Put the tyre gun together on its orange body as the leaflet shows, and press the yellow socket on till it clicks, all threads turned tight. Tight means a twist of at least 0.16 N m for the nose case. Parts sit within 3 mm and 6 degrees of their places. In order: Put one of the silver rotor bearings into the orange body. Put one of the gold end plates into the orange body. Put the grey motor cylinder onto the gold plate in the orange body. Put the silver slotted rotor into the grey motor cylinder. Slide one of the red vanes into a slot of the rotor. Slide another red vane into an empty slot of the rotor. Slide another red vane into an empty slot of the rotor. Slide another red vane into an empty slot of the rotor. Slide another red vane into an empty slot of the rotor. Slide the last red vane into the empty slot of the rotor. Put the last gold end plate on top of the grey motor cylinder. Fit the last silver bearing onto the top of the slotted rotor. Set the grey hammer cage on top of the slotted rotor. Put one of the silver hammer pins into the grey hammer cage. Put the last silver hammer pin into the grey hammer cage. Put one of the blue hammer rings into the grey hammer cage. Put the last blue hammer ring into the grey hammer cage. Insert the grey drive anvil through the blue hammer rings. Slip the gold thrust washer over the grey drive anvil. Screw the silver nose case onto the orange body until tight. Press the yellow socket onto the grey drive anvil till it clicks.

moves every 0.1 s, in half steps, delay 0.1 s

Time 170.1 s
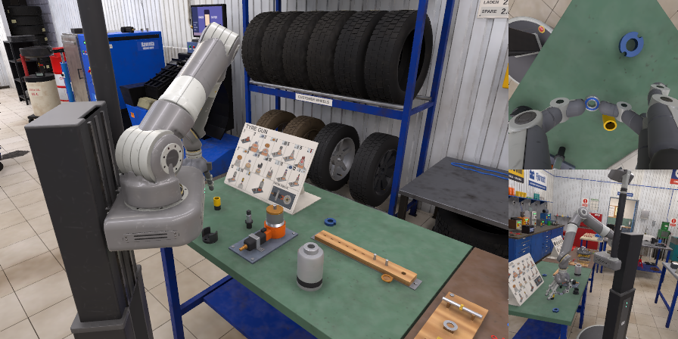C524 R446667573500600501514499599019t500476659i530601674m500519660r470597676e478521520

R582464454
R582468454
R584472452
R584476452
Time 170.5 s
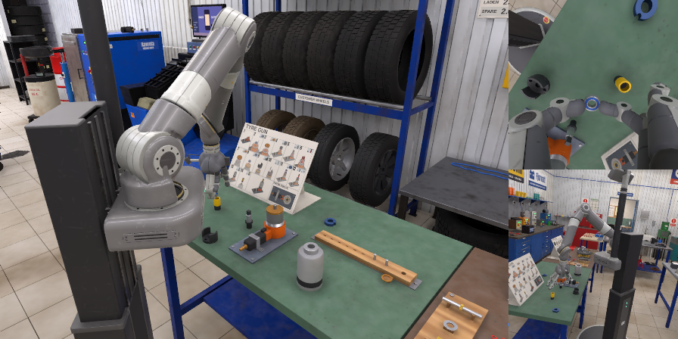C524 R463659563500600501514499599019t500476659i530601674m500519660r470597676e489512506

R584478452498502502500
R584480450
R586480450
R584482450
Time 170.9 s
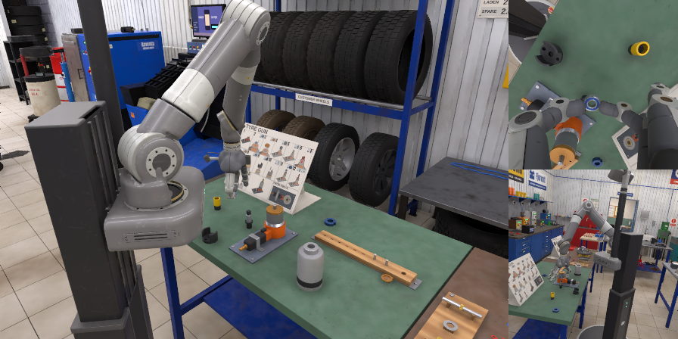C524 R482654552499600501515499599019t500476659i530601674m500519660r470597676e497507491

R584486452
R586488452
R586490452e529502439
R576496455500500500500e528506447
